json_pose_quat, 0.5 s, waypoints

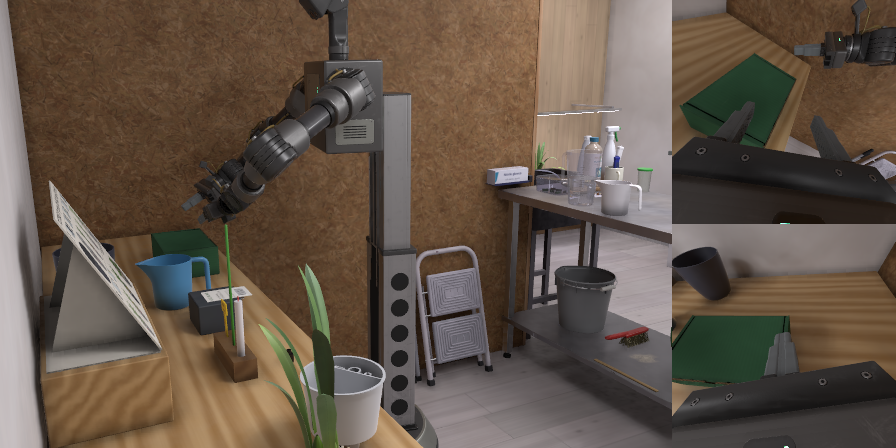R 553 -201 170, 82 29 -49, 39 -92 11, 0. L 464 56 190, 30 -86 -41, -89 -41 20, 79. Base. Camera 501 2040 624, -20 -95 -23, -98 21 -2
{"right": {"position": [0.553, -0.201, 0.170], "rotation": [0.055, -0.839, -0.198, -0.503], "gripper": 0.000}, "left": {"position": [0.464, 0.056, 0.190], "rotation": [0.361, 0.736, -0.406, 0.405], "gripper": 0.079}, "base": [0.000, 0.000, 0.000]}

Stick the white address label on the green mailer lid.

{"right": {"position": [0.602, -0.157, 0.178], "rotation": [0.069, -0.880, -0.332, -0.332]}, "left": {"position": [0.440, 0.153, 0.217], "rotation": [0.436, 0.777, -0.203, 0.406], "gripper": 0.072}}
